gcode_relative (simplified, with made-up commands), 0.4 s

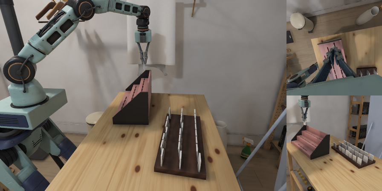R 471 478 247, -1 14 -99, 100 8 0, 4. Base. Camera 647 -647 482, -15 91 -38, 99 15 -3

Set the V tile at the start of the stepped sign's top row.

G91 G1 X-1.5 Y1.4 Z-27.8 A0.0 B0.0 C0.0 S0.0
